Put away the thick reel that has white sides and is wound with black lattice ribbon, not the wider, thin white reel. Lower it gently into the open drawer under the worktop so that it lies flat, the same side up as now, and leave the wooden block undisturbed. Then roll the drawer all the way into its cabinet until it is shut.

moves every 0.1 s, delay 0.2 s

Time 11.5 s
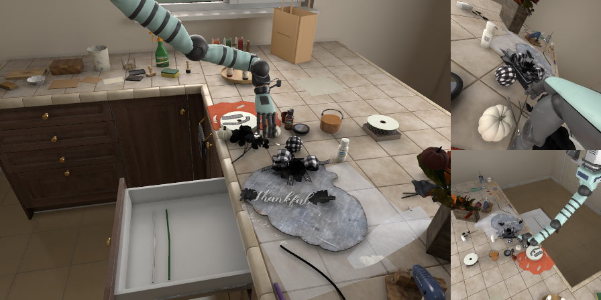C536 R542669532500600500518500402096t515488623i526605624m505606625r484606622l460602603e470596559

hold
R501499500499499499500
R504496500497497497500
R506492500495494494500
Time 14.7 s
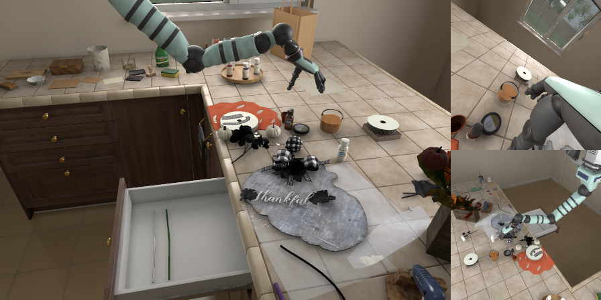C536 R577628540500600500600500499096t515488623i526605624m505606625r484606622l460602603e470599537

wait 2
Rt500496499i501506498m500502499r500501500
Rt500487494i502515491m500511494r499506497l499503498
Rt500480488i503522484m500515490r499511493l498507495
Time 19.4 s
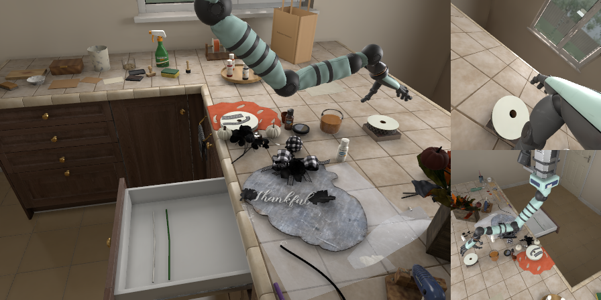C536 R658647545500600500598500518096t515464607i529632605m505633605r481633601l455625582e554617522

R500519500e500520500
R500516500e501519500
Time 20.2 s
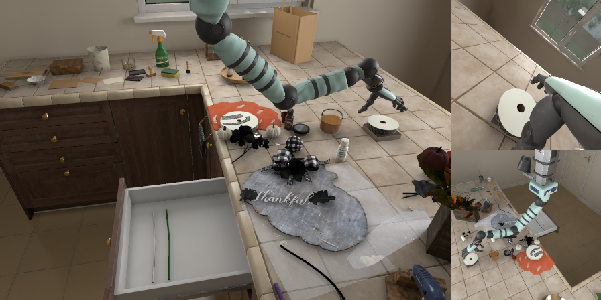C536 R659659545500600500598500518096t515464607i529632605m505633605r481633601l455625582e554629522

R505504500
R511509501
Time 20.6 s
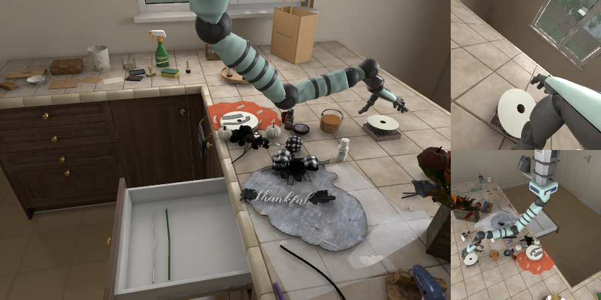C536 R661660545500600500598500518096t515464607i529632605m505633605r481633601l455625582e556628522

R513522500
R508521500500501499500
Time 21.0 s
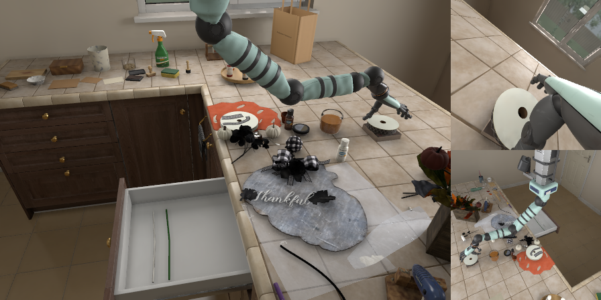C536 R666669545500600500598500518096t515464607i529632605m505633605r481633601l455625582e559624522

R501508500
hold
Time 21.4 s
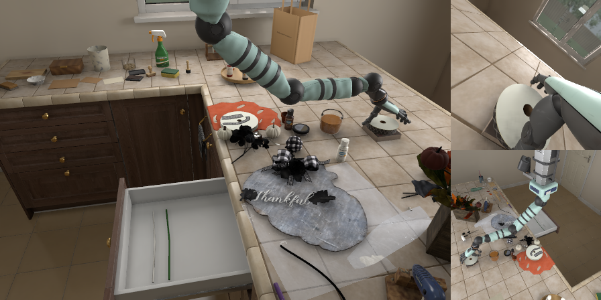C536 R667673545500600500598500518096t515464607i529632605m505633605r481633601l455625582e559624522

Rt500506504i499495505m500495505r501496505l501496506
Rl501495506
Rt500504506i499495505m500495505r501495505l501496505
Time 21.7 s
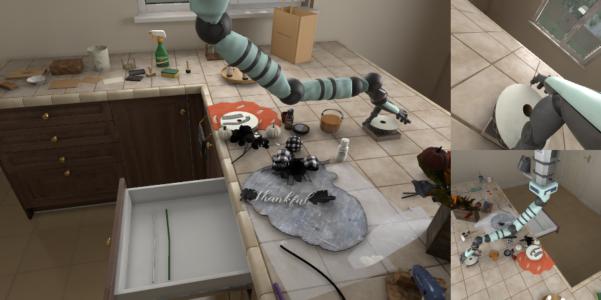C536 R667673545500600500598500518096t515464608i529632605m505633605r481633602l455625582e559624522

Rt500504505i499494504m500495504r501494505l501496504
Rt500506504i499494505m500495504r501494505l501497504
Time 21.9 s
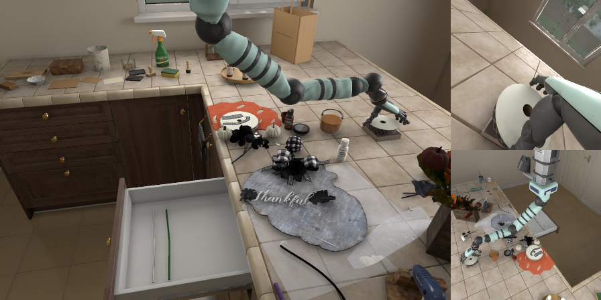C536 R667673545500600500598500518096t515469611i528627609m505629610r482629606l456620588e559624522

Rt500506502i499494504m500495504r501494504l501496504
Rt500504502i499496504m500495504r501494504l501497503
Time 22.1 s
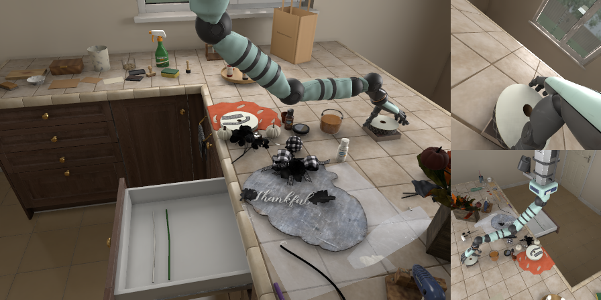C536 R667673545500600500598500518096t515471615i528624612m505626612r482625609l457618590e559624522

Ri499495504m500495504r501495504l501496504
Ri500500499m500495504r500496503l501496504
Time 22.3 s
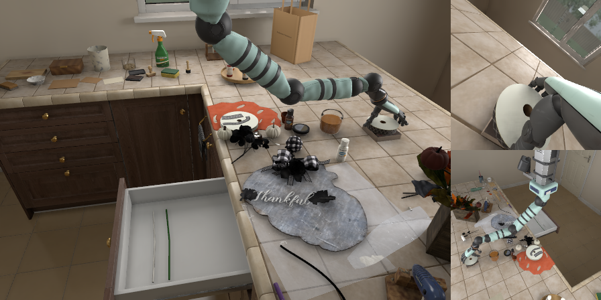C536 R667673545500600500598500518096t515475616i528620615m505623615r482621612l457616592e559624522

Ri500501499m500495504r500495503l501496504
Rm500495504r501495503l501495504
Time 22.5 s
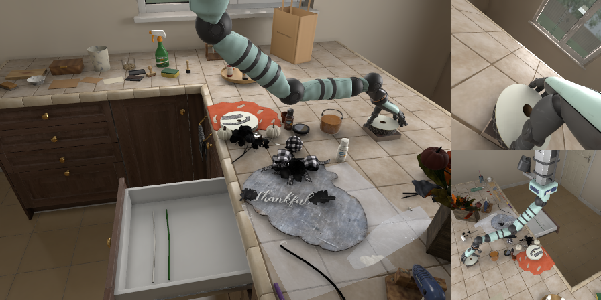C536 R667673545500600500598500518096t515476617i527619617m505619617r483618615l458614594e559624522

Rt500501499m500499500r500495503l501495503
Rt500502500m500500499r500496503l501495503
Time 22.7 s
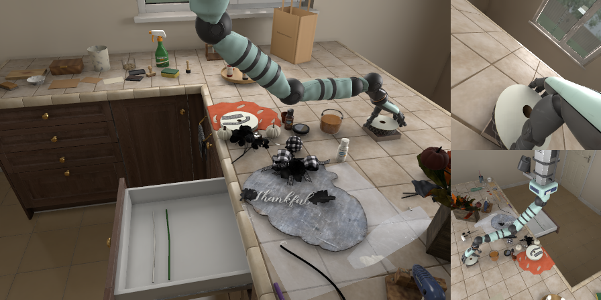C536 R667673545500600500598500518096t515476618i528620615m505617620r483615616l458611597e559624522

Rt500504501r500496503l501495503
Rt500505503r500495503l501496503
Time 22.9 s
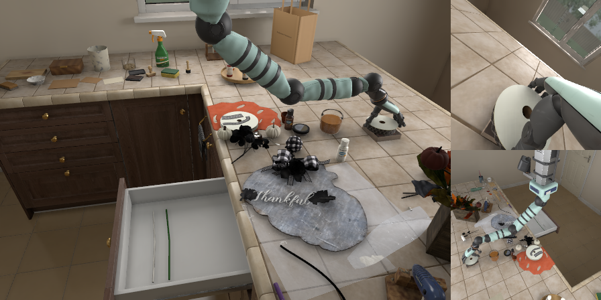C536 R667673545500600500598500518096t515477618i528621615m505616620r483612618l459607600e559624522

Rr501494502l501497503
Rt500501501r501494501l501497502
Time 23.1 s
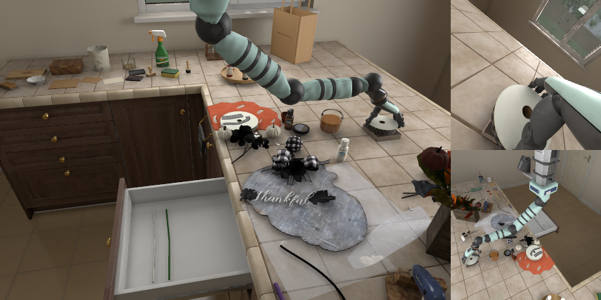C536 R667673545500600500598500518096t515479618i528621615m505616620r484610620l460604601e559624522

Rt500501500i500496502m500499500r500504497l499504497
Rt500506501i500495502m500498500
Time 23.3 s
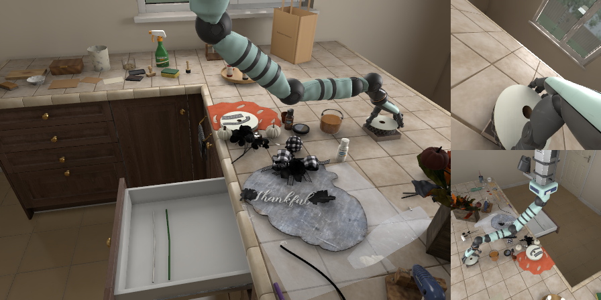C536 R667673545500600500598500518096t515480619i528621615m505616620r484607621l460603603e559624522

Rt500509503i500494503m500497501
R500496500r500501500
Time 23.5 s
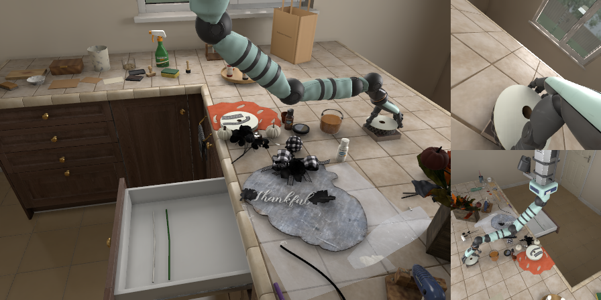C536 R667673545500600500598500518096t515480619i527618616m505616619r484609620l460602603e559624522

R500492500t500507502i500495503m500495502l499502498
R500489500t500507502i500494503m500494503l500501499
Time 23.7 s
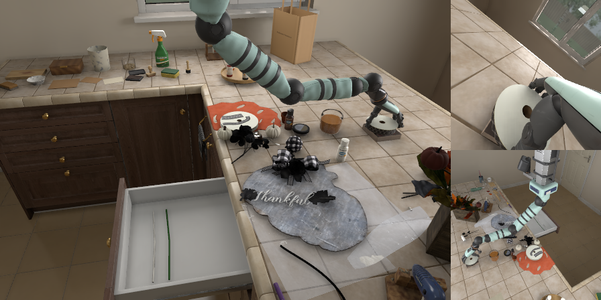C536 R667673545500600500598500518096t515483620i527617617m505616620r483611618l460604602e559624522

R500485500m500494502r500499500
R500478500t500508502
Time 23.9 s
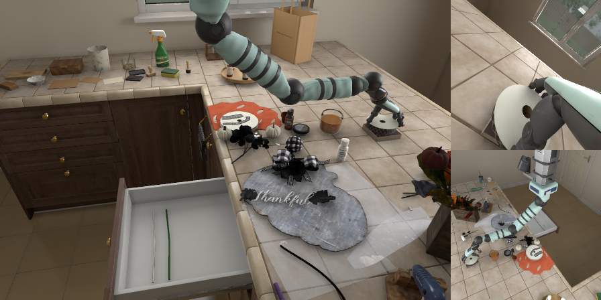C536 R667671545500600500598500518096t515484620i527616618m505615620r483611619l460603602e559624522

R501470500i500496502m500496501
R502463500
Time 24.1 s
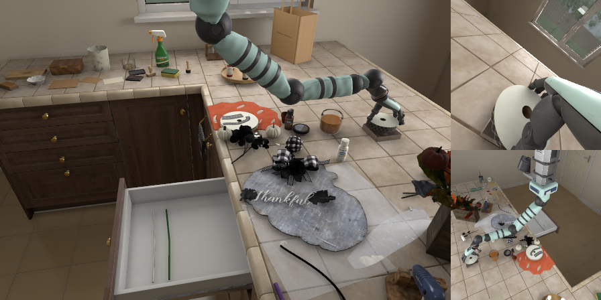C536 R667668545500600500598500518096t515483620i527615618m505614621r483611619l460602603e560624522

R502459501
R503460501
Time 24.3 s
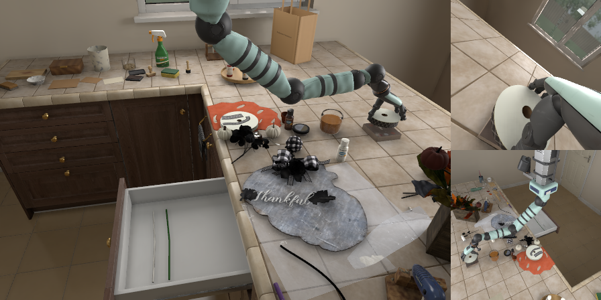C536 R667660545500600500598500518096t516485620i527616618m505615621r483610619l460602603e561622522

R503467501
R502475500
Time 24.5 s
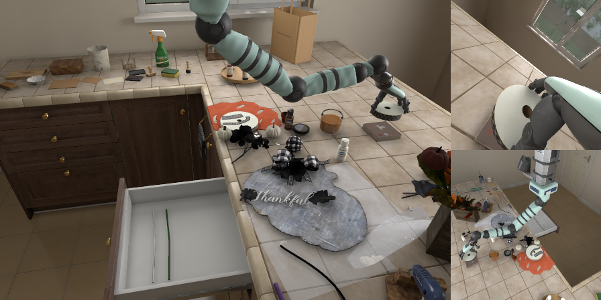C536 R667651545501600500598499517096t516485621i527616618m505615621r483610619l460602603e563620523

R501483500
R501491500
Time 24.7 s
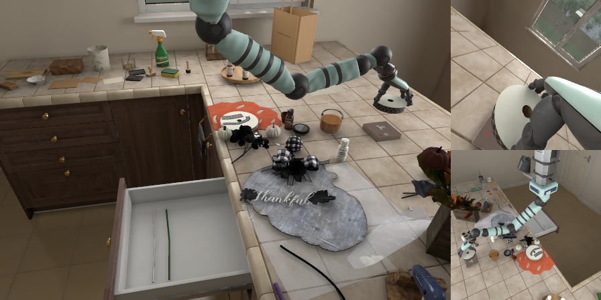C536 R668645545500600500598500518096t516485621i527616618m505615621r483610619l460602603e564618523

hold
hold
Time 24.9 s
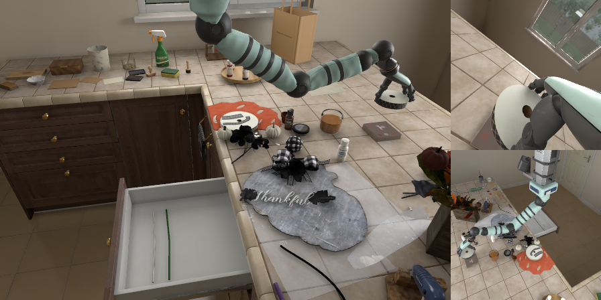C536 R668642545500600500598500518096t516485621i527616618m505615621r483610619l460602603e565617523

hold
B500499500
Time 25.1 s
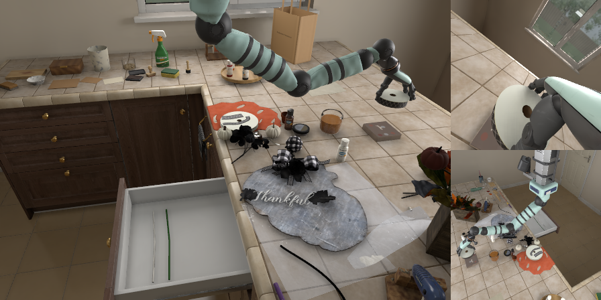C536 R668641545500600500598500518096t516485621i527616618m505615621r483610619l460602603e565617523

B500497500
B502493500
B504487500
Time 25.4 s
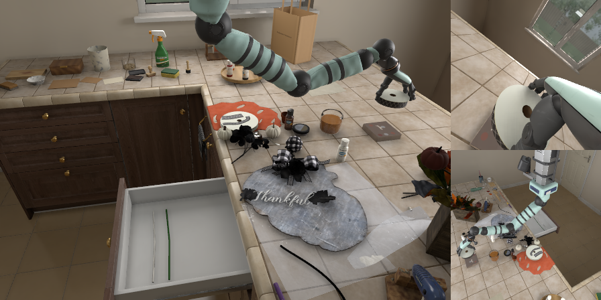C536 R668641545500600500598500518096t516485621i527616618m505615621r483610619l460602603e565617523

B505481500
B506476500
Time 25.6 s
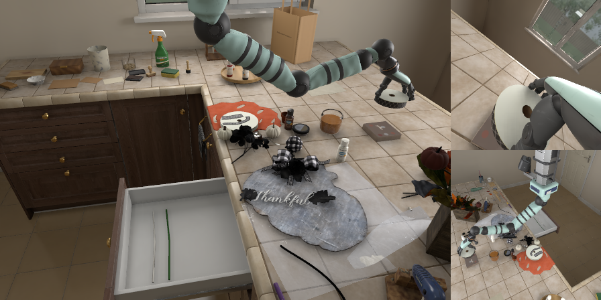C536 R667641544500600500598500518096t516485621i527616618m505615621r483610619l460602603e564617523

B508471500
R500500500 B510466500
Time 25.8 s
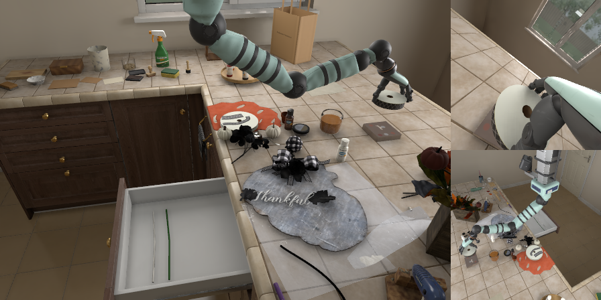C536 R663641541500600500598500518096t516485621i527616618m505615621r483610619l460602603e561617520

B511461500
B512457500
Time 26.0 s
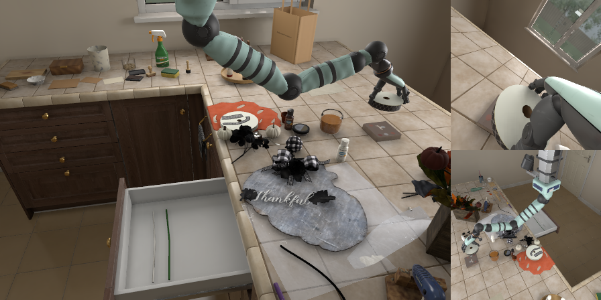C536 R656641536500600500598500518096t516485621i527616618m505615621r483610619l460602603e552617514

B513453501
B514449501
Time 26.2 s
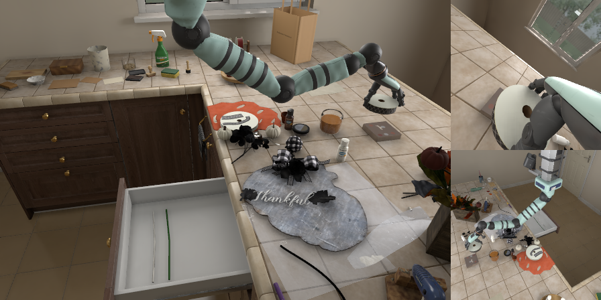C536 R650641532500600500598500518096t516485621i527616618m505615621r483610619l460602603e549617511

B515446500
B516443500
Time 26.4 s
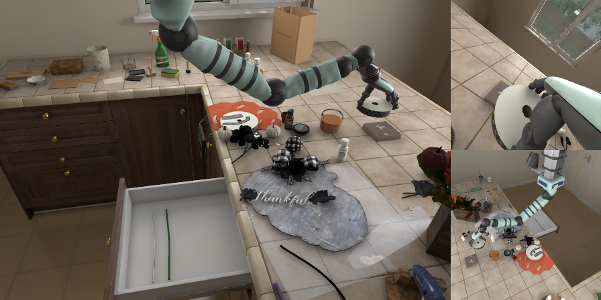C536 R638641524500600500598500518096t516485621i527616618m505615621r483610619l460602603e535617501

B517440500
B518436500
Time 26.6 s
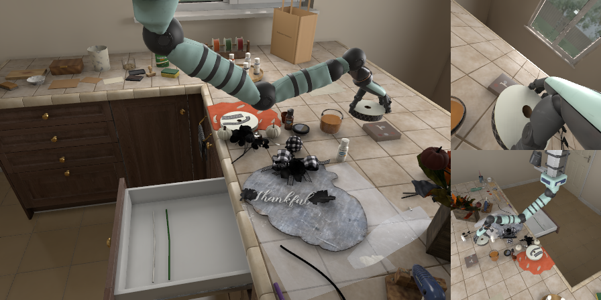C536 R628641516500600500598500518096t516485621i527616618m505615621r483610619l460602603e525617493

B518434500
B518433501
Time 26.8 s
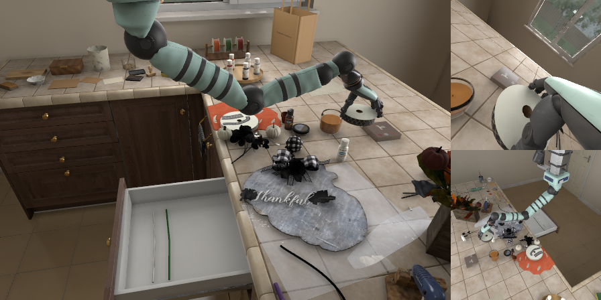C536 R620641509500600500598500518096t516485621i527616618m505615621r483610619l460602603e519617489

B519432501
Rt499506501i500494502m500494501r500501500 B520430500
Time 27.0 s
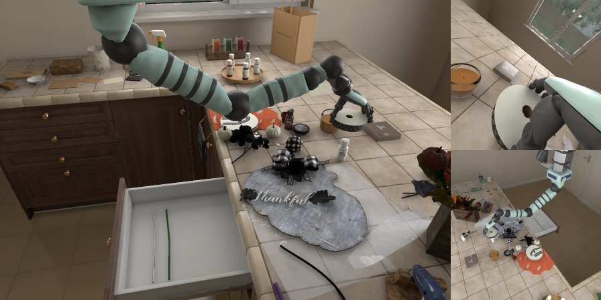C536 R604641498500600500598500518096t516485621i527616618m505615621r483610619l460603603e501617475

B520430500
B519429500
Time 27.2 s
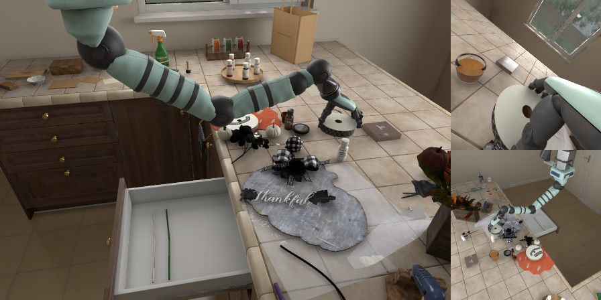C536 R592641488500600500598500518096t515485621i527616618m505615621r483611619l460603603e488617466

B519430501
B519431501
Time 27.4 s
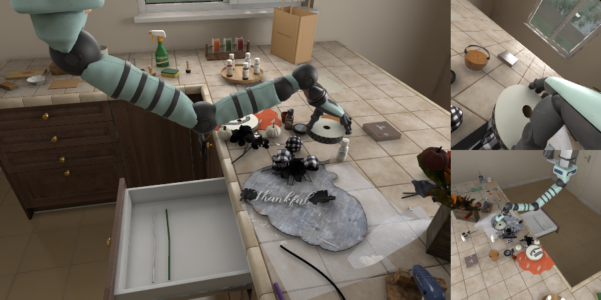C536 R582641481500600500598500518096t515486621i527616618m505615621r483611619l460603603e482617461

B519432500
B519433500
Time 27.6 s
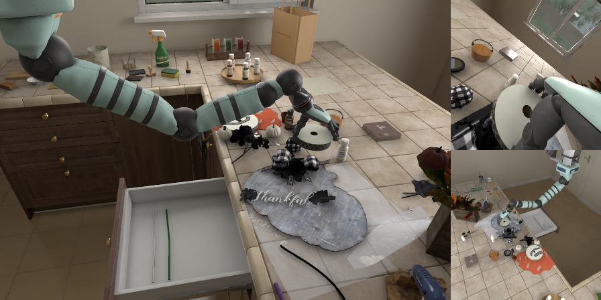C536 R566641469500600500598500518096t515486620i527616618m505615621r483611619l460603603e463617446

B518435500
B517438500
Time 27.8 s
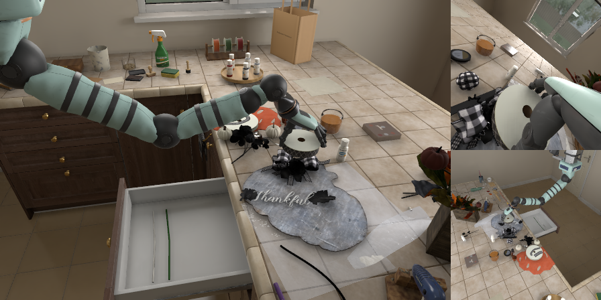C536 R553641459500600500598500518096t515486620i527616618m505615621r483611619l460603603e450617437

B516440500
B516443501
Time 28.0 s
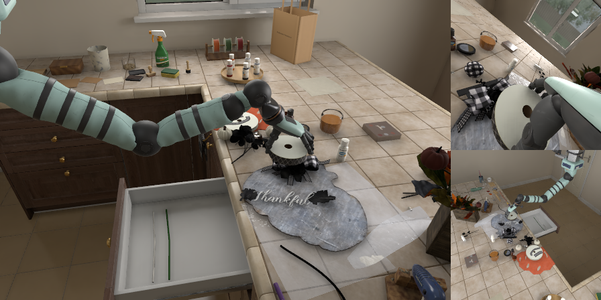C536 R542641451500600500598500518096t515486620i527616618m505615621r483611619l460603603e439617428

B515447501
B514451500
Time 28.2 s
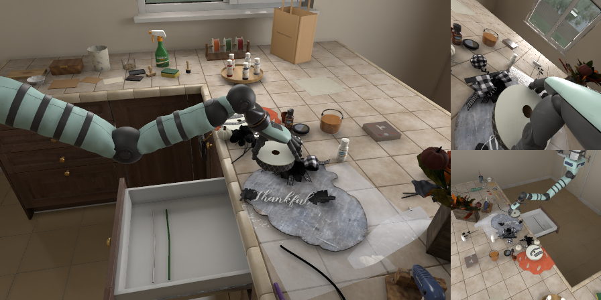C536 R534641445500600500598500518096t515486620i527616618m505615621r483611619l460603603e434617424

B513455500
B511459500
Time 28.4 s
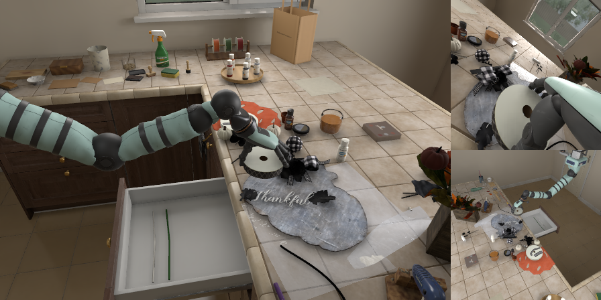C536 R522641436500600500598500518096t515486620i527616618m505615621r483611619l460603602e419617413

B510463500
B509467500
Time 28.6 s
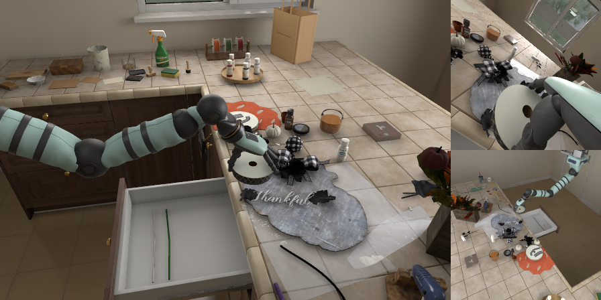C536 R516641431500600500598500518096t515486620i527616618m505615621r483611619l460603602e415617410

B508473500
B506478500
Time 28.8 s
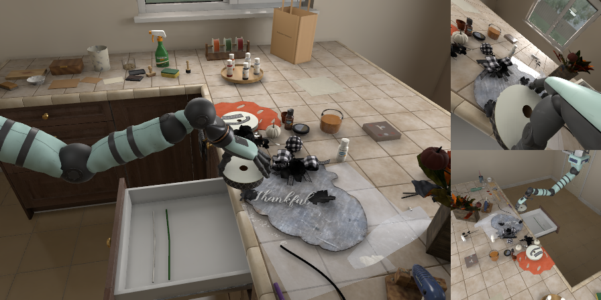C536 R508641425500600500598500518096t515486620i527616618m505615621r483611619l460603602e406617403

B504484500
B503489500
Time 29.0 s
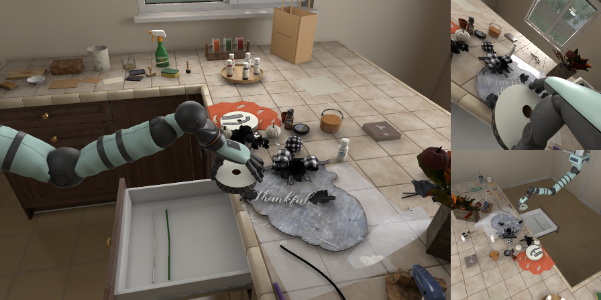C536 R504641422500600500598500518096t515486620i527616618m505615621r483611619l460604602e401617399

B502494500
hold
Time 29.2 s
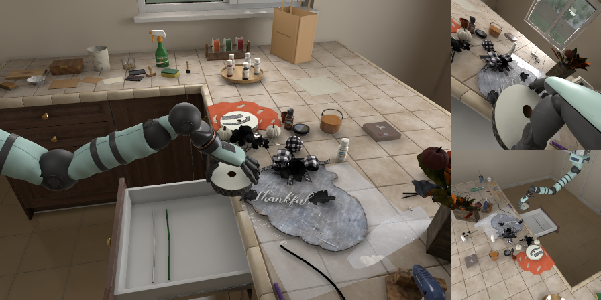C536 R502641421500600500598500518096t515486620i527616618m505615621r483611619l460604602e399617398

hold
hold
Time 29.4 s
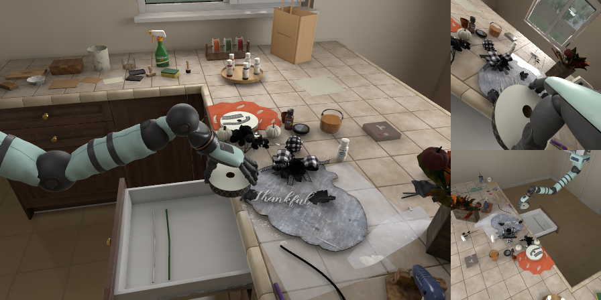C536 R502641420500600500598500518096t515486620i527616618m505615621r483611619l460604602e399617397

hold
R493506499
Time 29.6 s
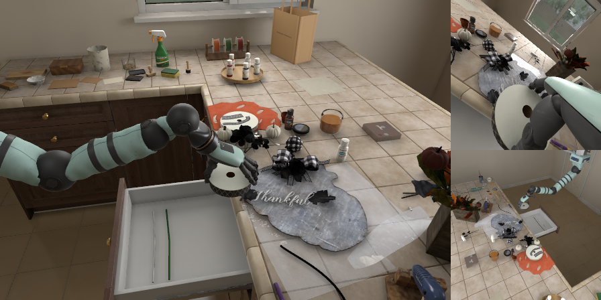C536 R502641420500600500598500518096t515486620i527616618m505615621r483611619l460604602e399617397

R485514497
R476524495t501505502i500494503r500499500
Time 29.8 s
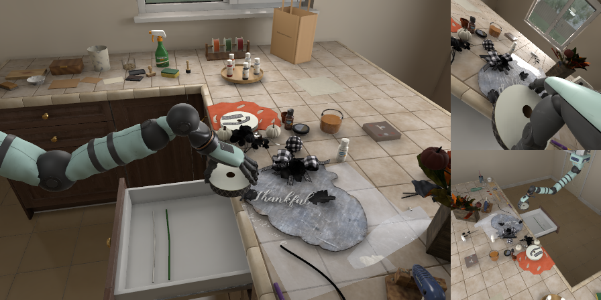C536 R501642420500600500598500518096t515486620i527616618m505615621r483611619l460604602e398618397

R472528494
R468534493
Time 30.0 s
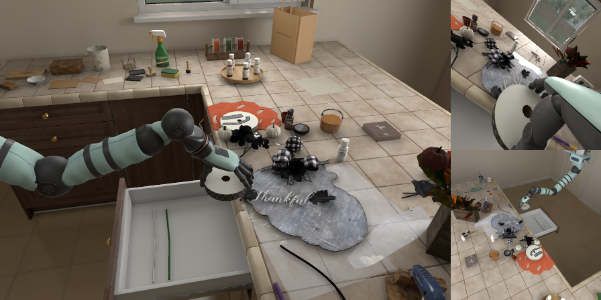C536 R496647419500600500598500518096t515485620i527616618m505615621r483611619l460604602e393624396

R467538493t500508502i500496501m499496501r500501500
R470542494
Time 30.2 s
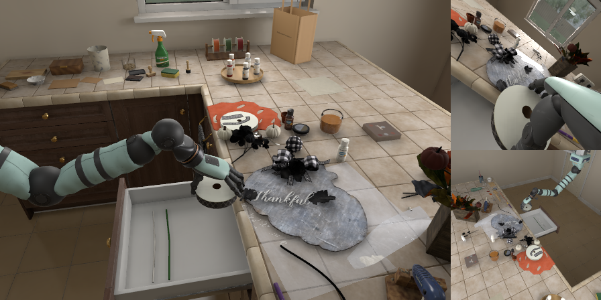C536 R489654418500600500598500518096t516483620i527615619m505614621r483610619l460604602e386631395

R476545495
R483548496
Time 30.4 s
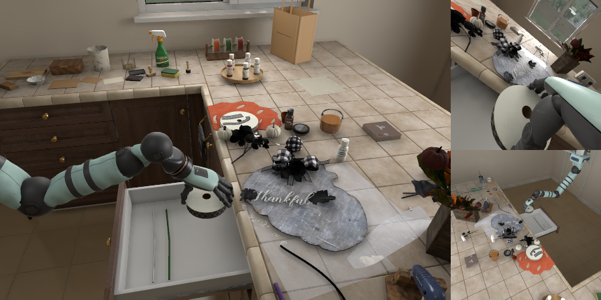C536 R482664416500600500598500518096t516484620i527615618m505614621r483611619l460604602e379638393

R488550498i501495502m499495501r500499500
R493552499
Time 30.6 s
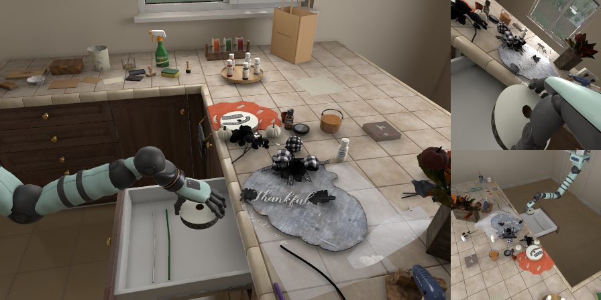C536 R478674415500600500598500518096t516485620i527616618m505615621r483611619l460604602e373642392

R497552500
R499551499
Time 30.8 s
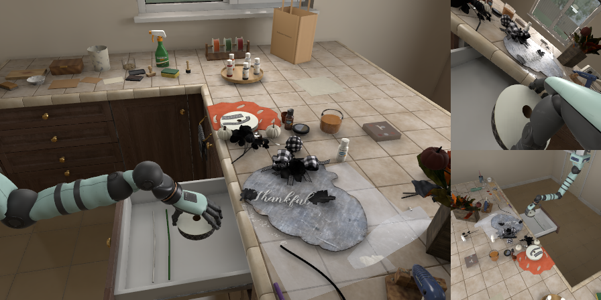C536 R477683415500600500598500518096t516485620i527616618m505615621r483611619l460604602e371643392

R500548500
R500542500
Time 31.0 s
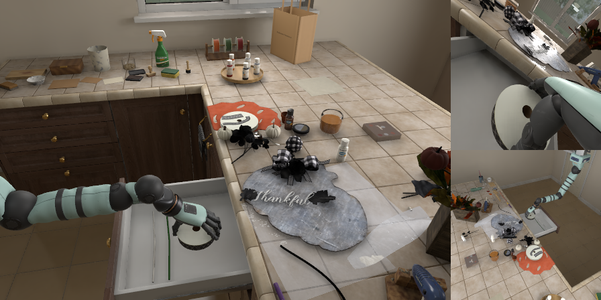C536 R476697415500600500598500518096t516485620i527616618m505615621r483610619l460604602e369644391

R501534500
R501525500t499507502i501495502m499495501r500501500
